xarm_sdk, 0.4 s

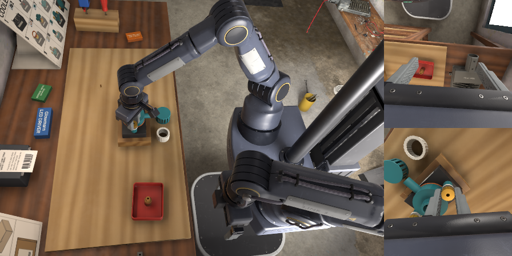R 514 -152 127, 0 0 -100, 60 80 0, 24. L 296 217 299, 0 0 -100, 0 100 0, 110. Base. Camera 491 411 1013, -17 -51 -84, -99 12 12
right.set_servo_cartesian([514.0, -151.9, 126.8, -179.8, 0.0, 142.9])
right.set_gripper_position(183)
left.set_servo_cartesian([296.2, 217.4, 299.0, 180.0, -0.1, 180.0])
left.set_gripper_position(850)
base.move(0.0, 0.0, 0.0)

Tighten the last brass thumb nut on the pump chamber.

right.set_servo_cartesian([514.3, -152.0, 126.1, -179.4, 0.5, 89.2])
right.set_gripper_position(1)
left.set_servo_cartesian([296.3, 217.1, 299.0, 179.9, -0.1, 180.0])
base.move(0.1, 0.0, 0.0)
